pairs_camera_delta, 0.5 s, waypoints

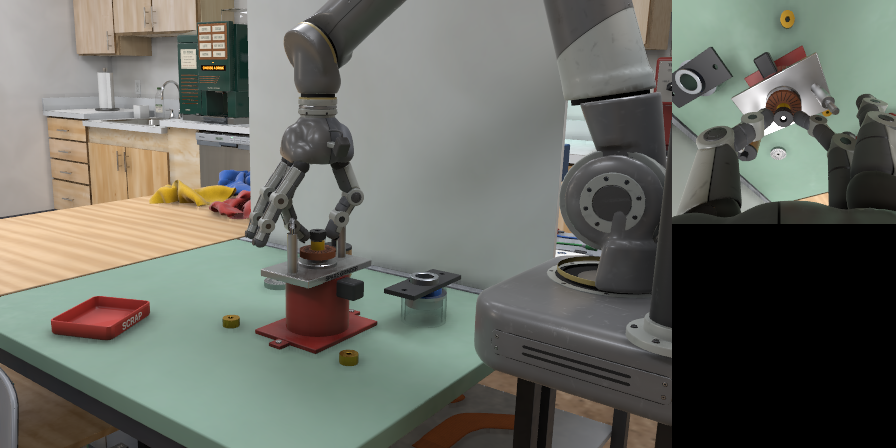R -30 5 1090, -1 98 22, -93 7 -35, 26, tips 0 -26 175, 30 102 174, 0 23 178, -30 98 175. Camera 415, 1 -98 -22

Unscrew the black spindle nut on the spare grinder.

position x=+1 y=+0 z=+0 rotation rx=-0.7 ry=+54.4 rz=+12.3 grip=+6 thumb thumb_x=+0 thumb_y=-2 thumb_z=+0 index index_x=+0 index_y=+18 index_z=-12 middle middle_x=+0 middle_y=+4 middle_z=+0 ring ring_x=+0 ring_y=+23 ring_z=-16
